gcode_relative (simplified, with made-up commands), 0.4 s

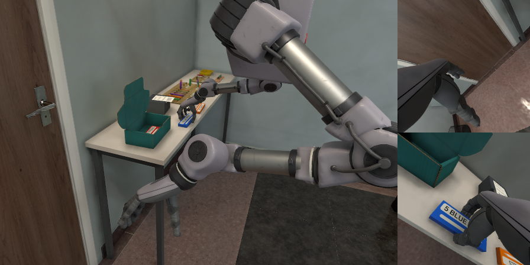R 394 -480 15, 0 0 -100, 100 1 0, 45, tips 15 15 124, 23 75 125, 5 75 125, -13 75 121, -33 70 110. L 167 364 135, -3 33 -94, -100 -1 2, 96, tips 15 12 123, 26 -105 124, 5 -106 125, -16 -106 122, -40 -102 103. Base. Camera -56 788 624, 26 -85 -45, -95 -31 5

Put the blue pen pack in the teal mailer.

T1 G91 G1 X-1.5 Y9.8 Z46.8 A0.0 B0.0 C0.5 S30.5
